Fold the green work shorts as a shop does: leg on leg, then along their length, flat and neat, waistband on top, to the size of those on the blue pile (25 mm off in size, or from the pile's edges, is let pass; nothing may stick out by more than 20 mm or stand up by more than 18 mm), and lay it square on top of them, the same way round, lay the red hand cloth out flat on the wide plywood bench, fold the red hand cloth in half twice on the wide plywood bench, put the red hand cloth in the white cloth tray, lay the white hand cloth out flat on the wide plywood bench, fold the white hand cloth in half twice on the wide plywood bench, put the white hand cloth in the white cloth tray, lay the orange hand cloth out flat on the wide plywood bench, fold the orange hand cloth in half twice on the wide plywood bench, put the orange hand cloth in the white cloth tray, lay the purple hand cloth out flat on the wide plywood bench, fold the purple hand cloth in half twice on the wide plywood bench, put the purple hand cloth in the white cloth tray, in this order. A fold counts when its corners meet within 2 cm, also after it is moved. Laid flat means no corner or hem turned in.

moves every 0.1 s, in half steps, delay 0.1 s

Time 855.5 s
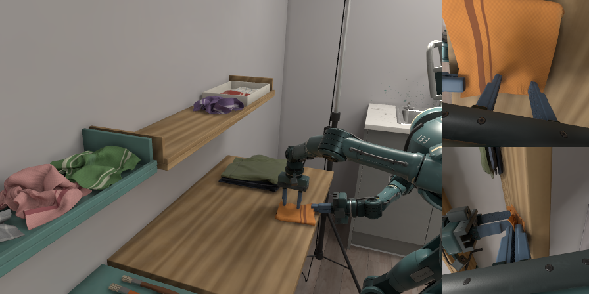C520 R588675561408518534520598502003e692665596 L569677566500600500409500541045e584590500

R500494500500500500507
R500496500
R500496500
R501498504
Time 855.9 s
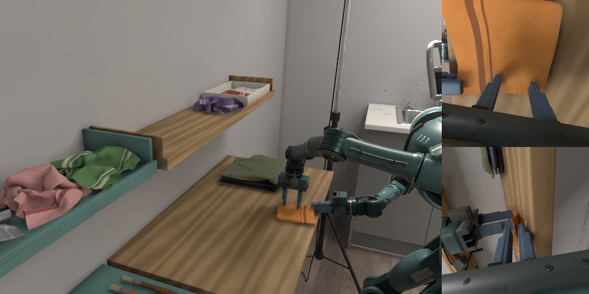C520 R588674561408518534520598502011e692665596 L569677566500600500409500541045e584590500

R504498507
R508498512
R509498516
R509498519500500500503 L500498500
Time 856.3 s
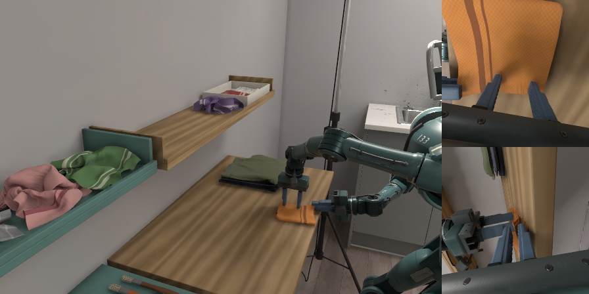C520 R590674563408518534520598502011e693664598 L569677566500600500409500541045e584590500

R511498520
R513498523 L500496500
R518498525500500500504 L500494500
R521498522499502501500 L500492500500502500500
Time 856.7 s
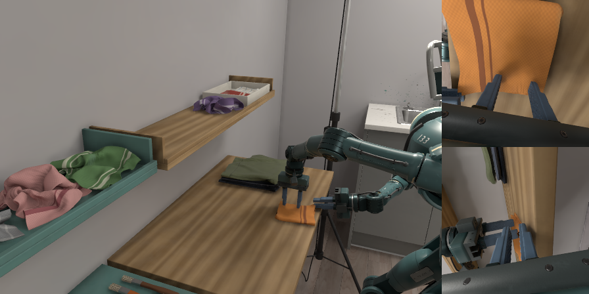C520 R592674568408518534520598502018e696662601 L569677566500600500409500541045e584590500

R521500516500502503510 L500490500500504500503
R527500511500504503500 L500484497500510500500
R537502504500508503511 L502476493500516500500
R547502497500508503500 L503468492500518500500
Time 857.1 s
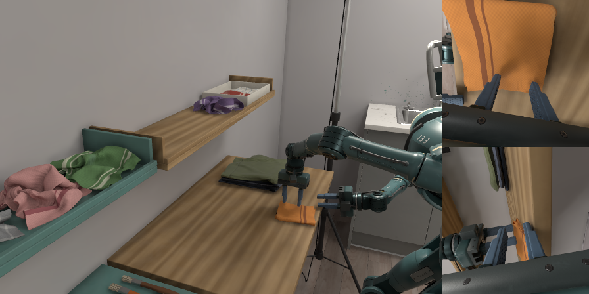C520 R597672571408516536517599501031e701659604 L569674565500600500411500546048e584588499

R553510492500508500505 L503466492500516500500
R543510490 L503472494500512500500
R526500492500504500500e510498499 L503482494500508500500
R511500498 L500492497
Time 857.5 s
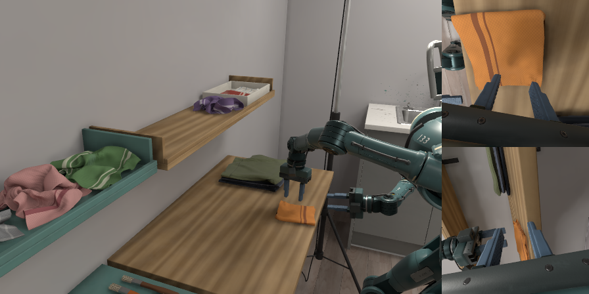C520 R607673570409514540516599500040e707659602 L570667564500600500417500556048e582583496

hold
L500500500
hold
L500500497
L502502490500498500500
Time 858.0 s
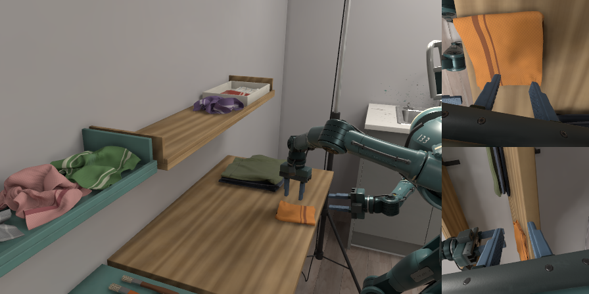C520 R607673570410514541516599500040e707659603 L570666563500600500417500556048e582582495

L502504482500494500504
L504506469499490499500
L504510461499488499500
L504514466500488500500
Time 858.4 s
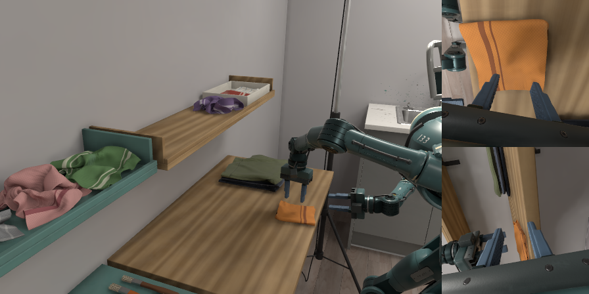C520 R607673570410514541516599500040e707659603 L571667559500600500415500553052e581581492

L505518476500490500500
L503520483500494500500
L502522490500496500500
L502524493500496500500
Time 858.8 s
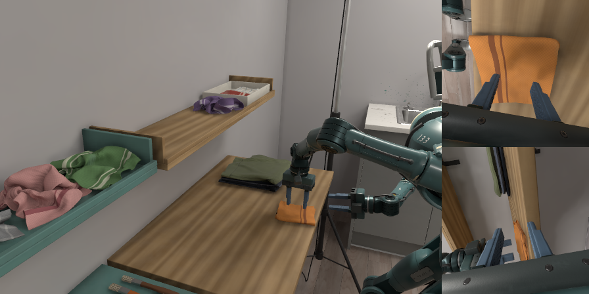C520 R607673570410514541516599500040e707659603 L571671553500600500411500546052e579580488

L502524496
L500520497500498500500
L501514499
L500506500
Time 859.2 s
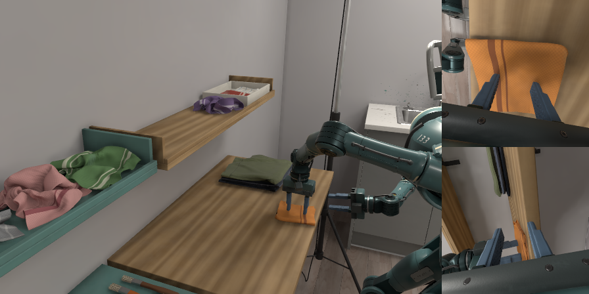C520 R607673570410514541516599500040e707659603 L572676552500600500410500544052e578582489

hold
hold
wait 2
L500502500
hold
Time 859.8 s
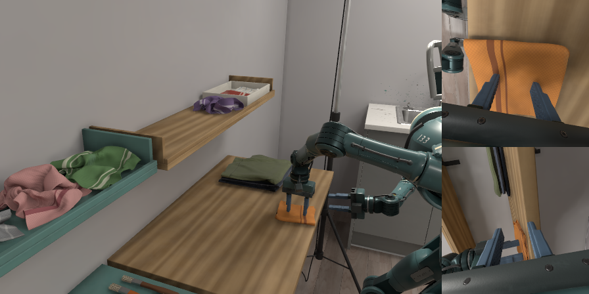C520 R607673570410514541516599500040e707659603 L572677552500600500410500544052e578582489

L500504500
hold
L500504500
L501502499
